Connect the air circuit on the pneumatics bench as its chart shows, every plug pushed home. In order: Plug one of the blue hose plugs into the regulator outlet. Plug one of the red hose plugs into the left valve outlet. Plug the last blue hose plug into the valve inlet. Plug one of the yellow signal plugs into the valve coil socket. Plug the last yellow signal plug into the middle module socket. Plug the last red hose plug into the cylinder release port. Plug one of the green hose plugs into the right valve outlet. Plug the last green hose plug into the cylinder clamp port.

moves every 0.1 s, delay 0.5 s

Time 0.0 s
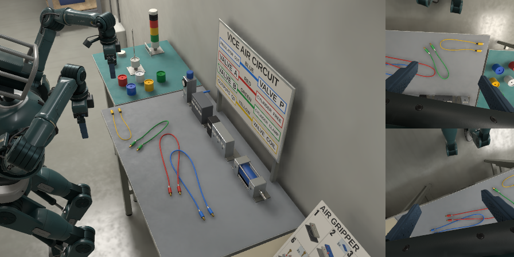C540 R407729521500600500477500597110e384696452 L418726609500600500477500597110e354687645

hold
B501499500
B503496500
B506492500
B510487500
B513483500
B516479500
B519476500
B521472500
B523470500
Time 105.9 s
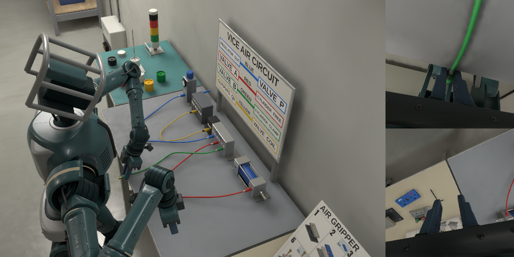C540 R490743426514599503477500597030e445717365 L430816540466592482546500411013e433734616

L500490500
hold
hold
L508495500500491501500e497493502
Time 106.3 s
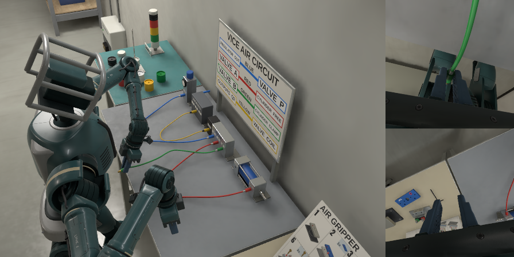C540 R490743426514599503477500597030e445717365 L430804540467593482546500411013e431728618

L517489500500482501500
L524483501500474500500
L528480502499469500500
L532479502499466501500
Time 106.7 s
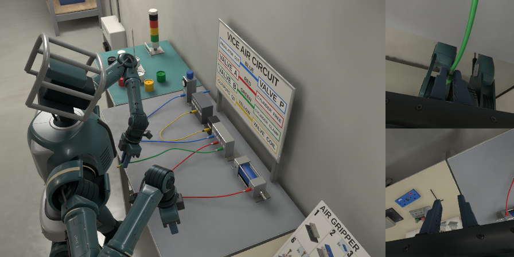C540 R490743426514599503477500597030e445717365 L430799540467593482546500411013e430726619

L534479501499465501500
L534480501500464500500
L534481502500464500500e491491503
L536484503499464500500e495491501
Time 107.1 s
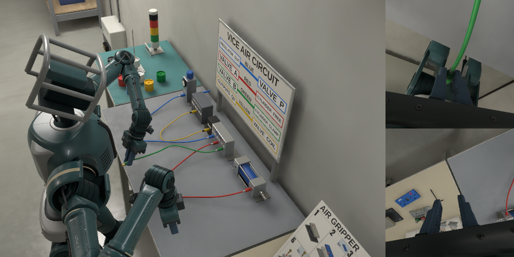C540 R490743426514599503477500597030e445718365 L436794540471592475566500425013e426723621

L537487503499464500500e499493500
L538490503499464500500e503495499
L539492503499464500500e508495497
L540495504499464499500e512495495
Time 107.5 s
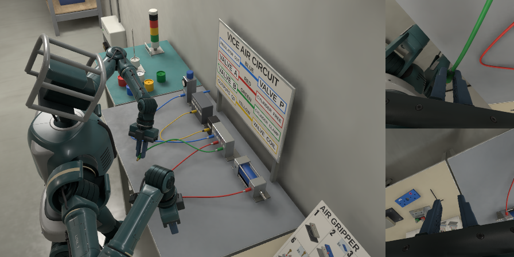C540 R490743426514599503477500597030e445718365 L450786541487592463595501467013e419720623

L542498504499464499500
L543502505499464499500
L544506505500463500500
L545509506500463499500
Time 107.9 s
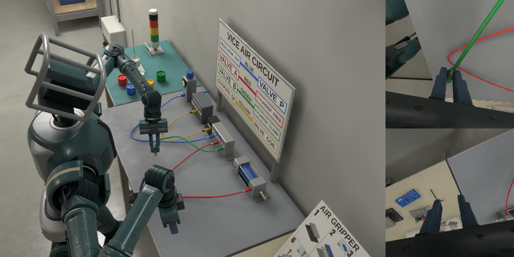C540 R490743426514599503477500597030e445717365 L466780542507592461598501521013e419717624

L546511506500464499500
L547513505500464499500e535503478
L547514505500463499500e537504473
L548518504500463499500e539509467
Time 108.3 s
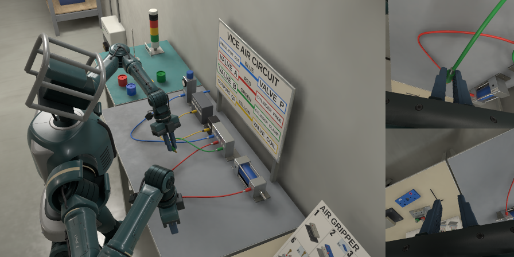C540 R490743426514599503477500597030e445717365 L487779544530591471569501572013e429715619

L548522503500465499500e537514465
L543525501501470499500e534516463
L536526499501475499500
L527523498500482500500
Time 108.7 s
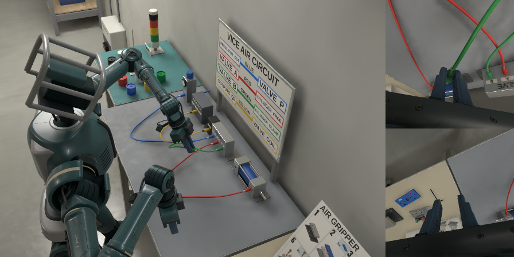C540 R490743426514599503477500597030e445717365 L504783547541590488528500596013e440717613

L519518497500489500500
L509512498500495500500
hold
L500501501
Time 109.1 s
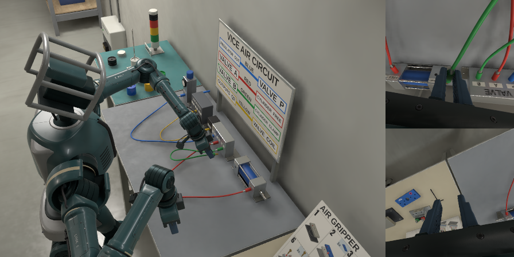C540 R490743426514599503477500597030e444717365 L524792548543590509478500598013e455722598

hold
hold
L504505495
L509510490501499499500
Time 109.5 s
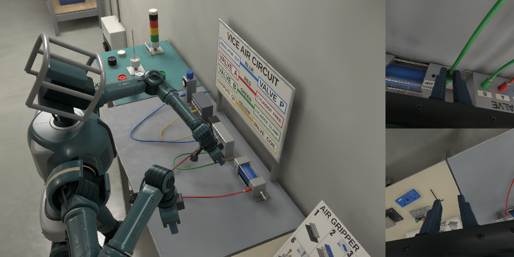C540 R490743426514599503477500597030e445717365 L533800547541590518460500592013e462727589

L511513487
L512512488
L512508493500500499500
L511504498
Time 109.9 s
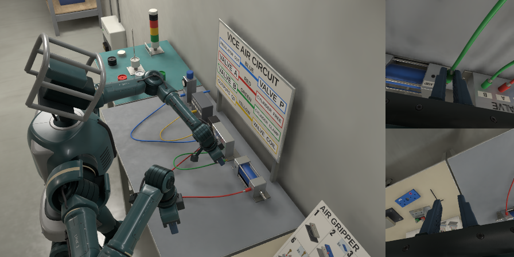C540 R490743426514599503477500597030e445717365 L533800547541590517460500592013e462728589

L506502500
L502501500
hold
hold
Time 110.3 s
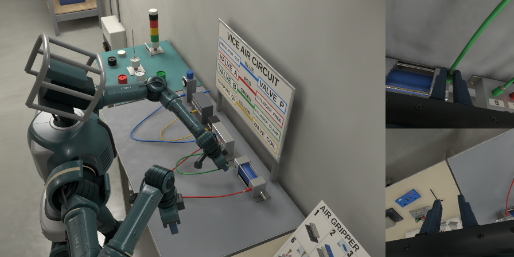C540 R490743426514599503477500597030e445717365 L538805543541589519460499591013e465731582

L501500501
L503500502
L505500502
L505500502
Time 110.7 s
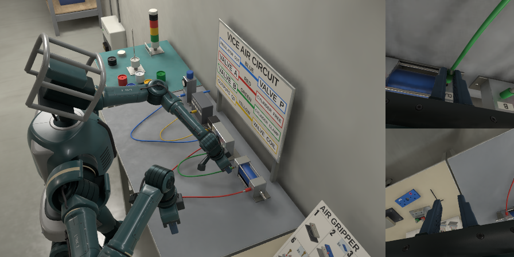C540 R490743426514599503477500597030e445717365 L541806542542589519460500592013e466733580

L506499502
L507500504
L511500505e502498495
L514500507
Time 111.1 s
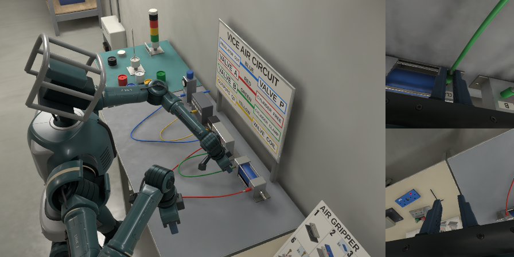C540 R490743426514599503477500597030e445717365 L542806543542589519460500591013e466733579

L515500508
L517500509501500498500
L514500507
L513500507
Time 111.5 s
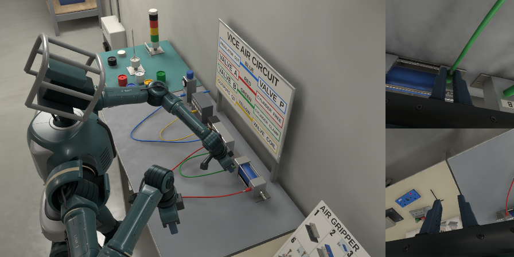C540 R490743426514599503477500597030e445717365 L544806543541589518460500592013e466733578

L510500506
L506500504
L503500503
L501500501
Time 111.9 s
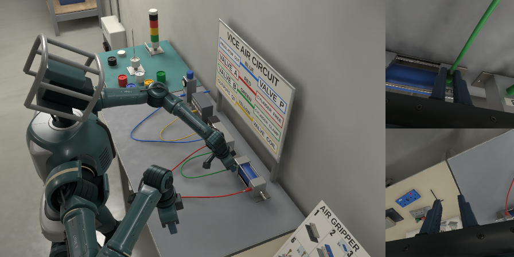C540 R489743426515599503477500597030e445717365 L545806544540590518460499592013e467733576

L500500501
hold
hold
hold
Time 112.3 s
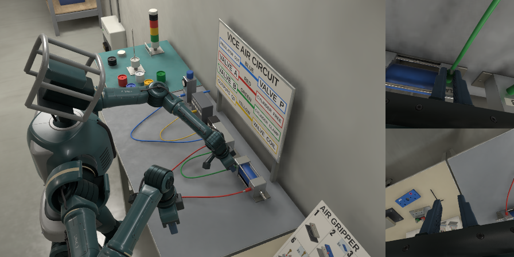C540 R490743426514599503477500597030e445717365 L545806544541589519460499592013e467733577

hold
L500500501500500500511
hold
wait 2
L496493498500500500506
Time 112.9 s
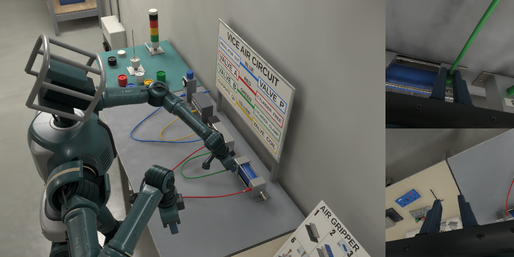C540 R490743426514599503477500597030e445717365 L545806544542589519460500592013e467733577

L490481495
L482469495e496478515
L473463495e493474520
L462465498e489476526
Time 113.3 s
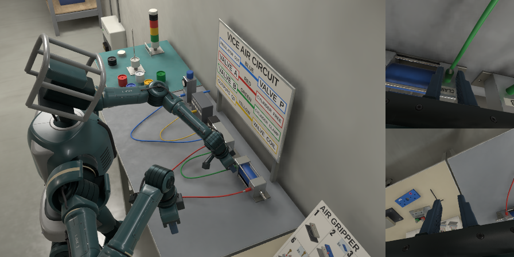C540 R490743426514599503477500597030e445717365 L545806544542589519460500592024e466733578

L453470503e484477529
L448474507
L446477508
L446476507
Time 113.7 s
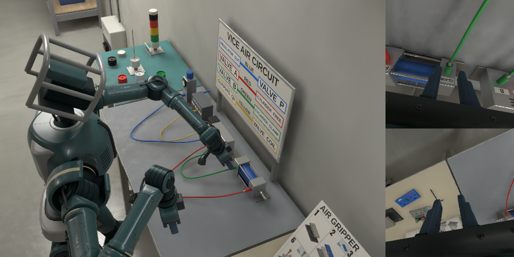C540 R490743426514599503477500597030e445717365 L540797543542589519460500592030e465728581

L445477508
L445477508e477484522
L446477508e477482519
L449479507e478485517
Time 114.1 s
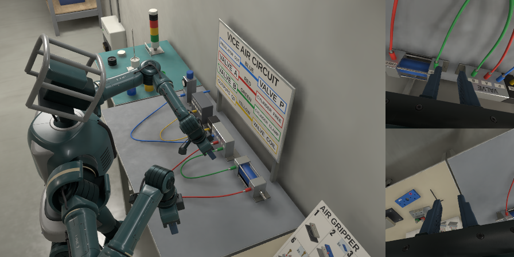C540 R490743426514599503477500597030e445718365 L520784544543588518460500592030e459718594

L455481506e481490513
L462484505
L470487505
L480492503
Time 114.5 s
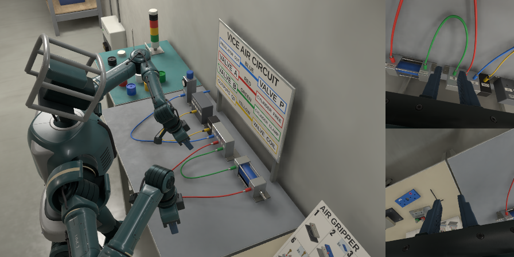C540 R490743426514599503477500597030e445718365 L496773547543588518460501592030e449712605

L491497501501500501500
hold
L500500500500500501500
hold
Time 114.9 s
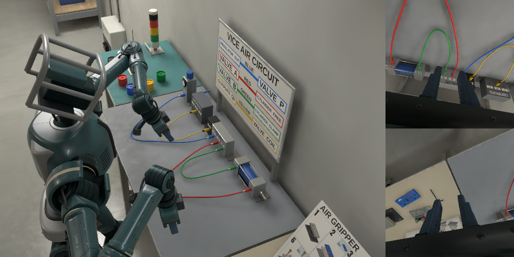C540 R490743426514599503477500597030e445717365 L478765549543588518460501592030e440707611

hold
hold
hold
hold
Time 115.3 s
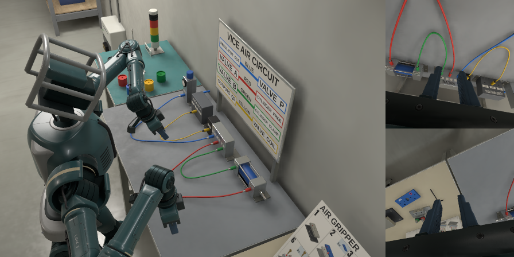C540 R490743426514599503477500597030e445717365 L475764550542589519460499592030e438706612

hold
hold
hold
hold
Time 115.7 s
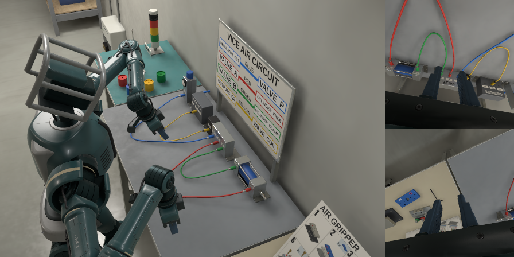C540 R490743426514599503477500597030e445717365 L475764550542589519460500592030e437706613

hold
hold
hold
hold
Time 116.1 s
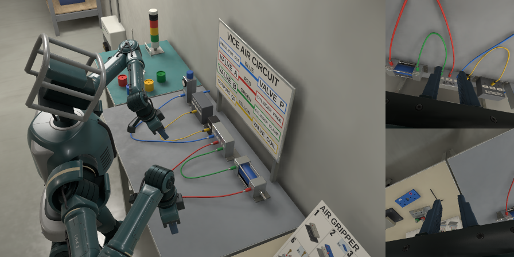C540 R490743426514599503477500597030e445717365 L475764550542589519460500592030e438706613

done
